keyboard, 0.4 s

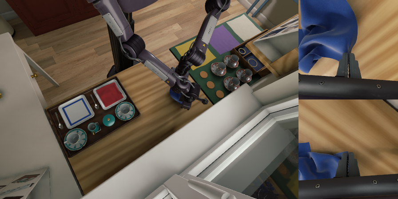R 319 829 284, 13 99 -3, -30 1 -95, 2. L 267 829 447, 0 100 0, -96 0 27, 2. Base. Camera 886, 11 93 35, 99 -12 0

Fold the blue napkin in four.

R> a4 r27 s4 i1 e15 j2 x2 L> d9 r27 w7 q3 x2
